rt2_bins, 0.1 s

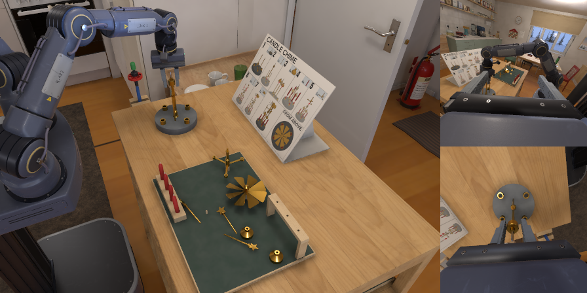R 544 49 174, 1 0 -100, -95 30 -1, 32. L 286 294 460, 36 -93 -9, -92 -37 13, 110. Base. Camera 260 -1010 827, 30 68 -66, 91 -42 -1

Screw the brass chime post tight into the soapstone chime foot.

0 128 128 128 127 127 170 181 128 128 128 128 128 128 0 128 128 128
